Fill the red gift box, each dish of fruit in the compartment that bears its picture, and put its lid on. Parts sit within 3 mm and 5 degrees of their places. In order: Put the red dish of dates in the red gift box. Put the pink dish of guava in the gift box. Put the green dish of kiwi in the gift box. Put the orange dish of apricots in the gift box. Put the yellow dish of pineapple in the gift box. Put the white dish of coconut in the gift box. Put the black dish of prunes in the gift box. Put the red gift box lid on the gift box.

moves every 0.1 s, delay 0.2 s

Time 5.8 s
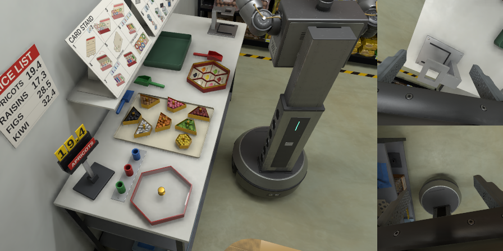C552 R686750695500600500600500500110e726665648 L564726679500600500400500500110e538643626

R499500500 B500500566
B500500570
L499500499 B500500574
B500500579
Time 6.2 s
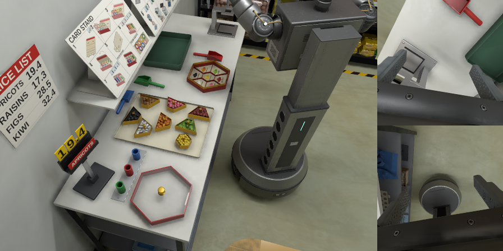C552 R657750699500600500598500519110e706665660 L540726660500600500402500482110e525643605

B500500581
B500500583
R500499500 L500500499 B500500585
B500500584
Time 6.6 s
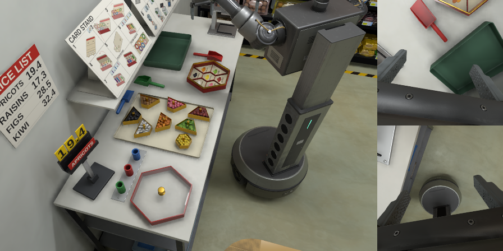C552 R619750696500600500591500541110e677665669 L515726631500600500409500459110e513643574

B500500583
B500500582
B500500580
R501500500 B500500578
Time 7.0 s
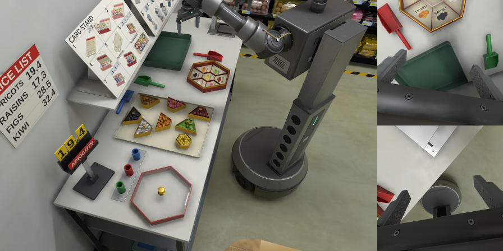C552 R582750683500600500578500562110e644665672 L497726594500600500422500438110e509643539

L501499500 B500500573
B500500568
B500500563
B500500557
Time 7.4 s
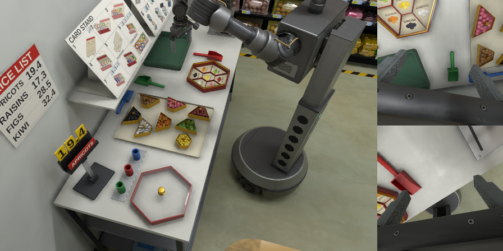C552 R551750664500600500562500578110e614665667 L489726558500600500438500422110e513643506

R501500501 L501500501 B500500551
R501500501 B500500544
L501500502 B500500537
R501500501 B500500529
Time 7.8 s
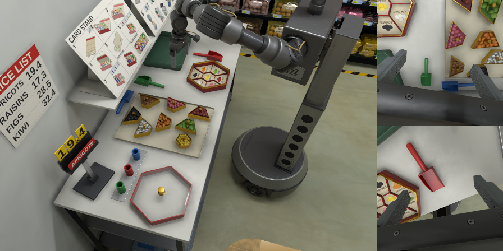C552 R532750646500600500548500588110e593665658 L488726532500600500452500413110e521643483

R501500501 B500500521
R501500502 L500499501 B500500513
R501500502 L500499502
hold
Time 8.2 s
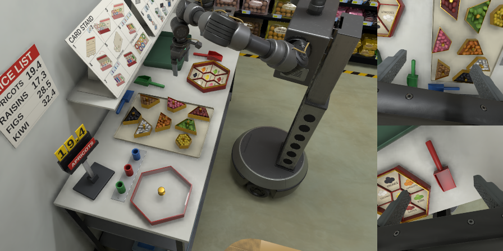C552 R524750636500600500541500591110e583665653 L490726519500600500459500409110e527643472

hold
hold
hold
R501500500 L501501499
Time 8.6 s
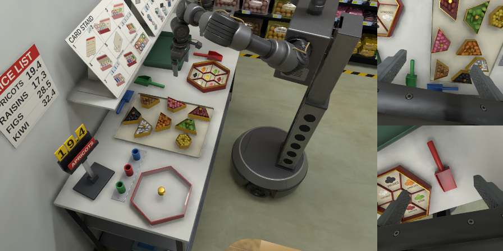C552 R524750636500600500541500591110e582665653 L490726519500600500459500409110e528643471

R504500503 L504505498
R508500507500501500500 L508510497500503500460
R515499513500503500500 L512516494500510500460
R522499519500506500500 L515520492500519500460
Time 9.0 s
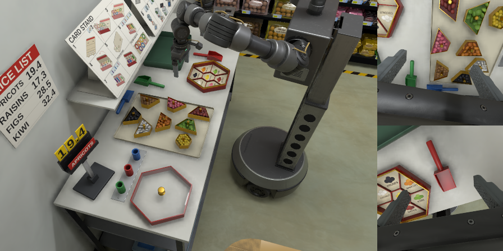C552 R525750637500600500541500591110e582665653 L491727518500600500459500409110e528643470

R527500526500509500500 L515521492500526500460
R528500531500510500500 L514520493500531500466
R523500530500508500500 L512518494500533500500e497513488
R516500526500506500500 L512518494500534500500
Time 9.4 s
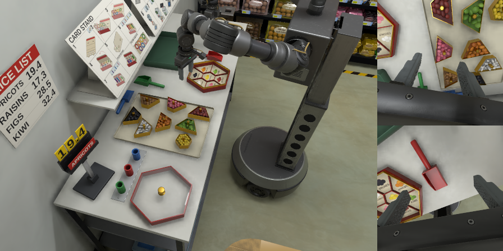C552 R534750646500600500550500587110e589664663 L496735515500600500434500424055e527646465

R509500517500504500500 L511518494500534500500
R505499510e506497505 L511519493500533500500
R503499505 L511518494500533500500e496515491
L510518494500533500500
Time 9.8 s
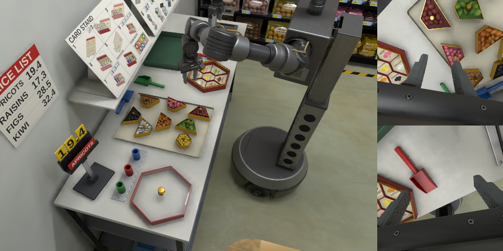C552 R540750655500600500556500583110e597665672 L501743513500600500407500464042e526651461

L510519494500533499500
L510520495500534499500
L510519495500534500500e496518493
L510519495500534500500e497516492
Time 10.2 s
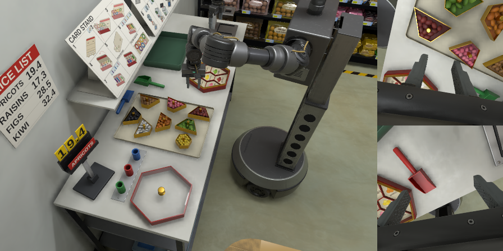C552 R541750656500600500556500583110e598664673 L505750510500600500400500510042e525656458

R500500500 L509520495500534500500
L509520496500534500500
R500500500 L508519496500534500500e496520494
L508520496500534500500e497519492
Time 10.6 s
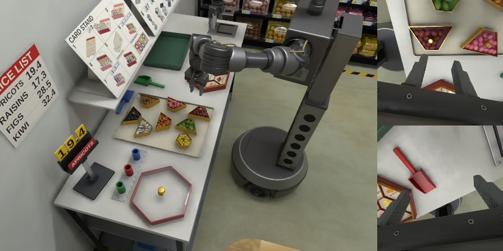C552 R541750656500600500556500583110e597664673 L509758509500600500417500555042e523662456

L507521496500534500500
L507521496500533500500
L506521497500532500500e497516496
L506522497501530500500e498522495
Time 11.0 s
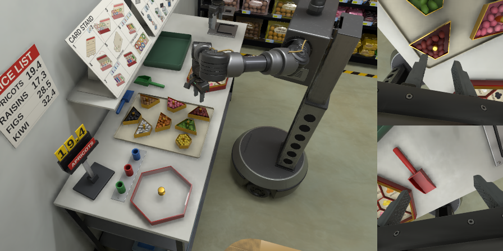C552 R541750656500600500556500583110e597664673 L512767507500600500452500588042e522669454

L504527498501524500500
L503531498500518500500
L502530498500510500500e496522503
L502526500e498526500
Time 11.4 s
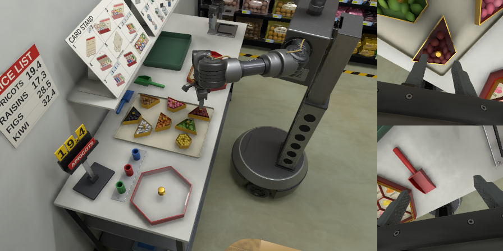C552 R541750656500600500556500583110e597664673 L514777506500600500488500599042e521677453

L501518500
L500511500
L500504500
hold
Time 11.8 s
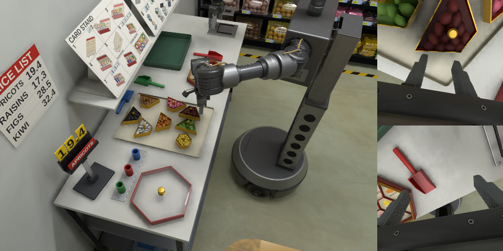C552 R541750656500600500556500583110e598665672 L514787506500600500494500600042e520686454

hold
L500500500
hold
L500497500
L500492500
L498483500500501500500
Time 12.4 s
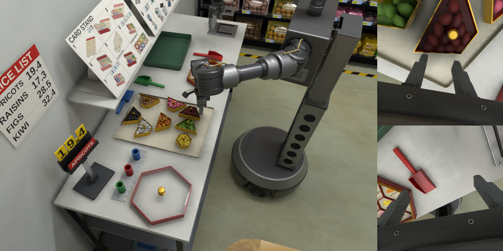C552 R541750656500600500556500583110e598664672 L514788506500600500494500600042e520687454

L495473500500502500500
L485473501500506500500
L472481502500511500500
L468498502500512500500
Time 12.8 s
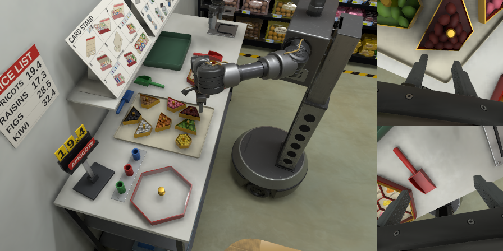C552 R541750656500600500556500583110e598664672 L514781506500600500495500600042e520683452

L475515502500510500500
L486525501499506500500
L495524500500503501500
L499518500e498508504
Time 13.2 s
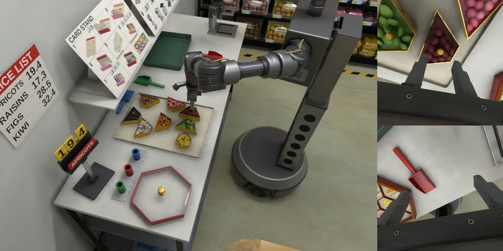C552 R541750656500600500556500583110e598664672 L503779506501600500510500600042e520682455

L501512500
L500506500
hold
hold
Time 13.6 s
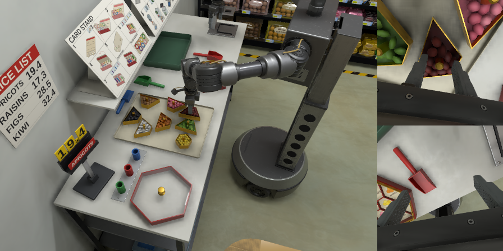C552 R541750656500600500556500583110e598664672 L501787506500600500513500599042e518686457

hold
hold
L501499500500500500460
L500500500500500500460
L500500500500500500460
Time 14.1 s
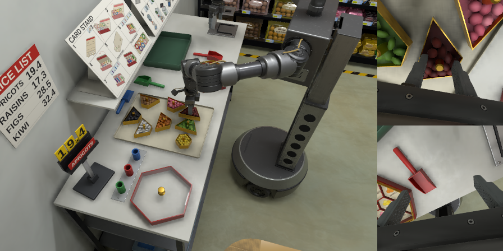C552 R541750656500600500556500583110e598664672 L501788506500600500513500599042e518686457

L500500500500500500465
hold
hold
L500496500
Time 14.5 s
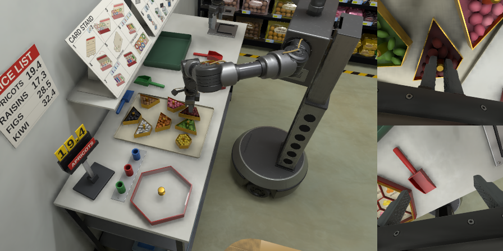C552 R541750656500600500556500583110e598664672 L501788506500600500513500599014e518686457

L500490500
L501479502
L504466505
L511461515499495500500
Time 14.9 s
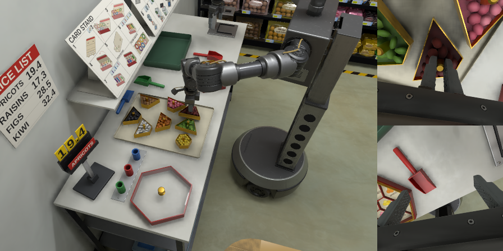C552 R541750656500600500556500583110e598664672 L501785506500600500513500599013e519685457

L521466531499486500500
L528477542499478499500e492485532
L529488545500471499500e491493537
L528496544500468499500e491499539
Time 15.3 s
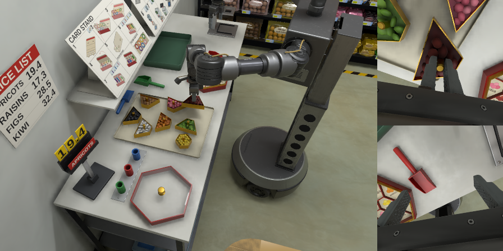C552 R541750656500600500556500583110e598664672 L507771515499600500500500600013e519678459

L528500543500466500500e492501542
L528500542500466500500e494502543
L529500542500466500500e497500547
L528500542500466500500e500492548
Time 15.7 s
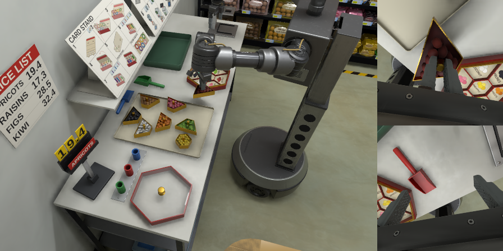C552 R541750656500600500556500583110e598664672 L518770533500600499456500590013e515676476

L528499542500466500500e503492550
L528499542500466500500e505497549
L528500542500466500500
L528501542500468500500
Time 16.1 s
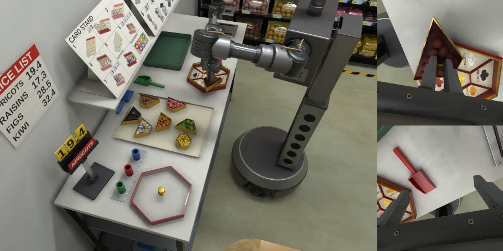C552 R541750656500600500556500583110e598664672 L530770550500600499420500560013e515675495

L529502544500470500500e512505550
L527504542500476500500e515498548
L524508535500486500500e515499541
L517511525e511504529
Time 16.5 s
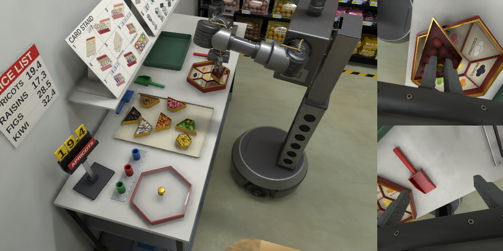C552 R541750656500600500556500583110e598665672 L542771568500600499402500520013e518676516

L509512513
L502509504
L500504500
L500500500500499500500
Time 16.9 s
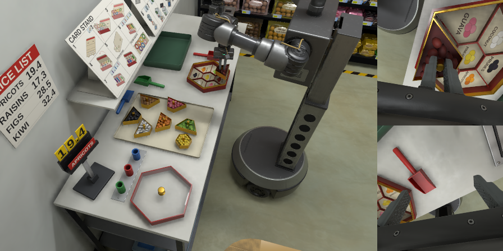C552 R541750656500600500556500583110e598664672 L548775577500600499401500512013e523678529

hold
hold
L500503500
L500506499501500500500
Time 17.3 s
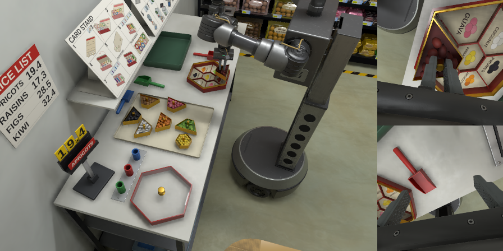C552 R541750656500600500556500583110e598664672 L548776577500600499401500511013e523679529

L500511499
L500514500
L500517500
L500517500
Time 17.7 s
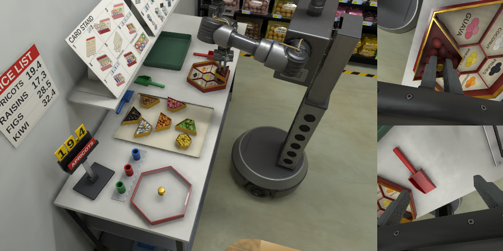C552 R541750656500600500556500583110e598664672 L548779577500600500401500511013e523681529

L500516500
L500512500
L500508499
L500504500
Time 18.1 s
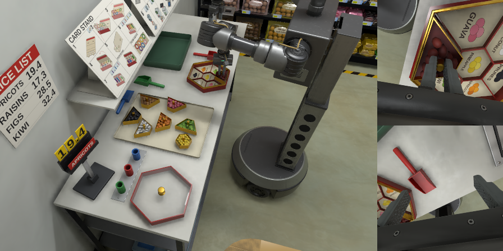C552 R541750656500600500556500583110e598664672 L548786577500600499401500511013e523686530

hold
L501500500
hold
hold
hold
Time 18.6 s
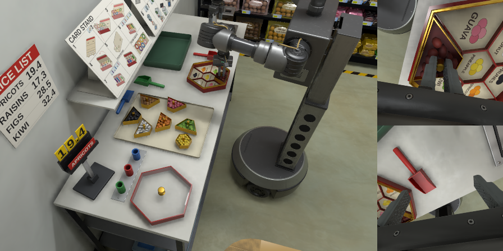C552 R541750656500600500556500583110e598664672 L548787577500600500401500511013e523688530

L500500500500500500519
hold
hold
hold
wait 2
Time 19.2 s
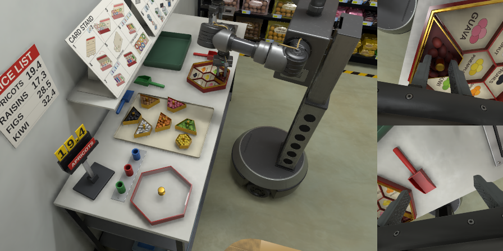C552 R541750656500600500556500583110e598664672 L548787577500600500401500511032e523688530

L500497500
L500491499
L495482495500500500510
L487474489e494476483
L475473479e491474472
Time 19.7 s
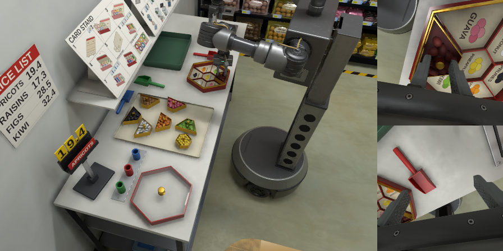C552 R541750656500600500556500583110e598664672 L547785577500600500401500511032e523687530

L462480469500502500500e487480459
L453489461500503500500e486488451
L450496459500503500500e488493451
L450499458500503500500e491496453
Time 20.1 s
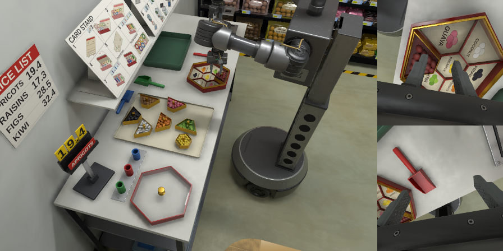C552 R541750656500600500556500583110e598664672 L536776567500600500401500513042e519678519

L451500460500504500500e494496457
L451500460500504500500e496498459
L451499459500503500500
L451500459500503500500
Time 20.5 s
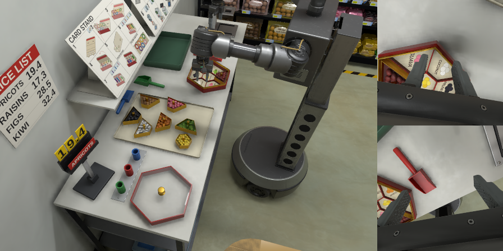C552 R541750656500600500556500583110e598665672 L515775550500600500402500518042e515676499

L450500458500504500500
L451501460499504501500
L454503463499503501500e500508481
L460508467500502501500
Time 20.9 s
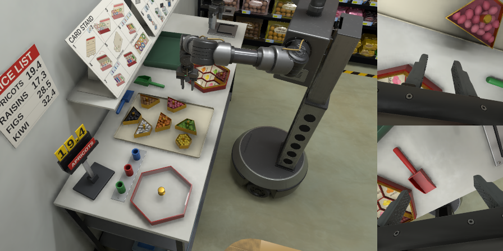C552 R541750656500600500556500583110e598665672 L495775533501600500403501523042e514676484

L468515473
L478520481e498521497
L489523492e498522501
L497520498e499519501
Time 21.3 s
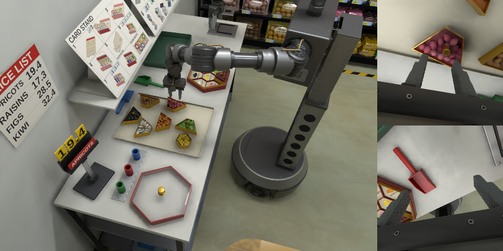C552 R541750656500600500556500583110e598664672 L479780520500600500403500525042e514680479

L501515501e500512503
L500506501
L501503500
L500499500
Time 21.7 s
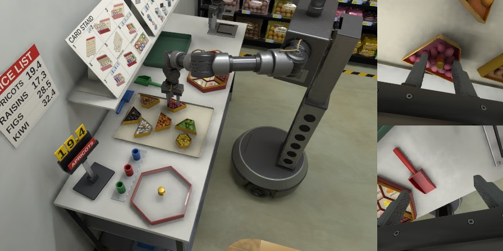C552 R541750656500600500556500583110e598665672 L478787519500600500403500525042e514688479

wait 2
L500500500500500500460
L500500500500500500460
L501500500500500500460
L501500500500500500463
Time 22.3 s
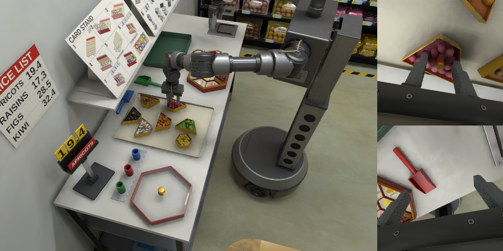C552 R541750656500600500556500583110e598665672 L478787519500600500403500525042e514688479

hold
hold
L500499500
L500494500
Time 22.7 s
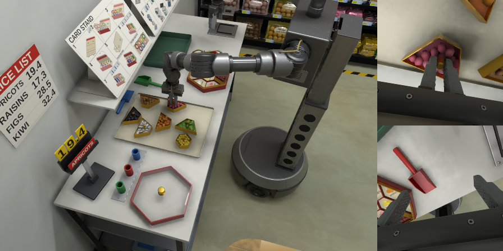C552 R541750656500600500556500583110e598665672 L478787519500600500403500525013e514688479

L500486500
L503473502
L508463506500503500500
L518464514500512500500
L526472520499522499500
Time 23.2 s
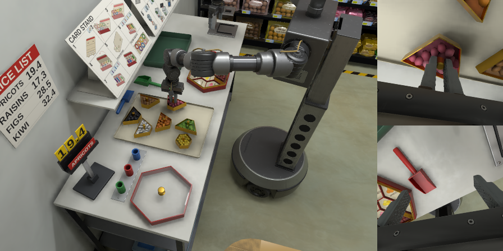C552 R540750656500600500556500583110e598665672 L478782519500600500403500525013e514685478

L527483521499529499500
L525492520500532499500e502485509
L523498518500533500500
L522499517500533500500
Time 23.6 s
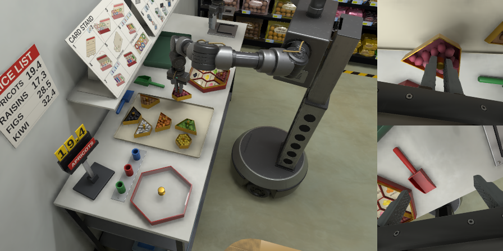C552 R541750656500600500556500583110e598665672 L487770526500600499413501550013e515676479

L523499517500533499500
L523500517500532499500
L523500518500533500500
L522500518501533500500
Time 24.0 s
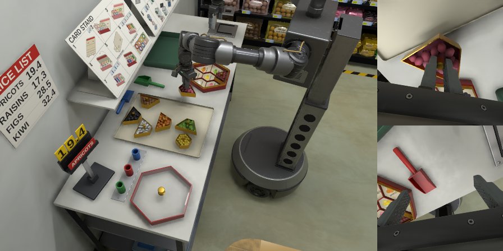C552 R541750656500600500556500583110e598665672 L496770533500600499445501584013e515673483

L522499517501532499500e502492515
L523499517500532499500
L523499517500532500500
L523499518500533500500
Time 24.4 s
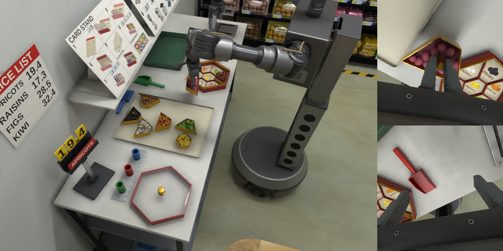C552 R541750656500600500556500583110e598665672 L505770541500600500489501599013e516670489

L522499518500533499500
L522500517500533499500
L522500517501533499500e504494520
L523500517501533500500
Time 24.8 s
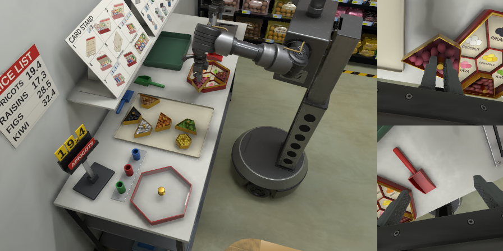C552 R541750656500600500556500583110e598665672 L515770548500600499535501594013e517668496

L524501519501532500500
L526503520500529500500
L527506520500520499500
L526509519500512499500
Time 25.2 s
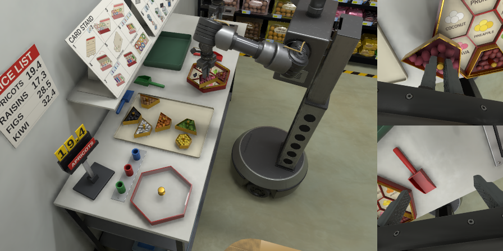C552 R541750656500600500556500583110e598665672 L524770555500600500574500567013e518666505

L517510513
L509509507
L503506502
hold
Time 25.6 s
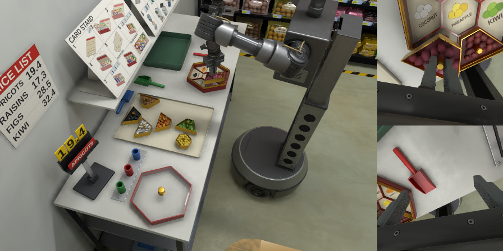C552 R541750656500600500556500583110e598665672 L534773563501600499586500550013e520668515

hold
hold
L500500500500501501500
L499501500
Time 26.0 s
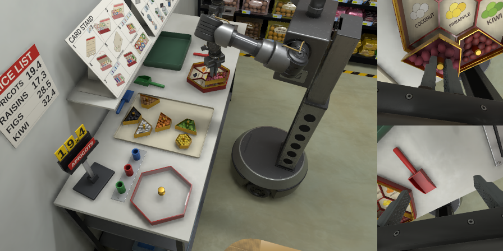C552 R541750656500600500556500583110e598665672 L534775563501600500586499551013e520670516

L499502500
L499503500500501500500
L499504500
L500506500
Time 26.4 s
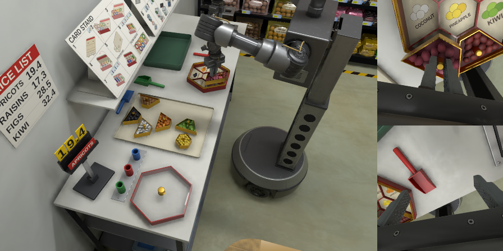C552 R541750656500600500556500583110e598665672 L534776563500600500587500550013e520670516

L501510500
L501514500e500509506
L500516500
L500516500
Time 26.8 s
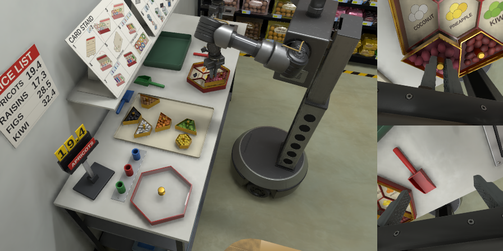C552 R541750656500600500556500583110e598665672 L534779563500600499587500549013e520672517

L500514499
L500511499
L500508500
L500505500
